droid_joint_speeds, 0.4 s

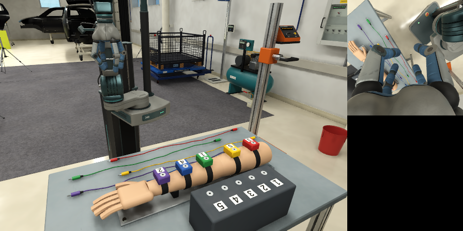R joints 85 -59 -12 78 0 114 -116, 282 -265 373, 0 0 -100, 0 100 0, 56, tips 0 -29 158, 44 0 164, 0 46 164, -41 0 164. Torso joints 531. Base. Camera 1103 -673 552, -66 62 -42, 68 73 1

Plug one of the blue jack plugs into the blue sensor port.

[0.00, 0.00, 0.01, 0.00, 0.00, 0.00, 0.00, 0.71, 0.000, 0.000, 0.000, -0.017, 0.000, -0.007, 0.000, -0.017, -0.008, 0.051, 0.000, -0.018, 0.000, 0.004, 0.000, -0.009]
